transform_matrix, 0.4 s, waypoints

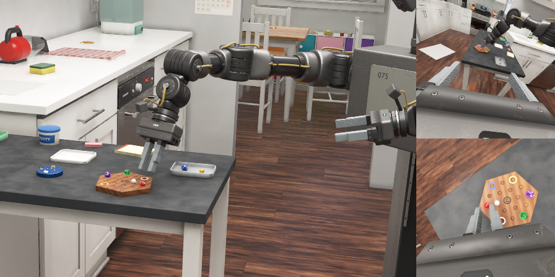R 800 -297 882, 48 13 -87, 25 -97 -1, 19. L 507 74 1020, 58 -79 -22, -80 -60 4, 110. Camera 1853 1031 1426, -66 -70 -26, -73 68 5
right matrix: 0.840 0.245 0.483 0.800 0.210 -0.969 0.128 -0.297 0.500 -0.006 -0.866 0.882; gripper: 0.019
left matrix: 0.168 -0.800 0.576 0.507 -0.155 -0.598 -0.786 0.074 0.974 0.043 -0.224 1.020; gripper: 0.110

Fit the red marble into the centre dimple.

right matrix: 0.840 0.244 0.484 0.817 0.209 -0.970 0.126 -0.294 0.500 -0.004 -0.866 0.852
left matrix: 0.168 -0.801 0.575 0.507 -0.155 -0.598 -0.787 0.074 0.974 0.043 -0.224 1.020
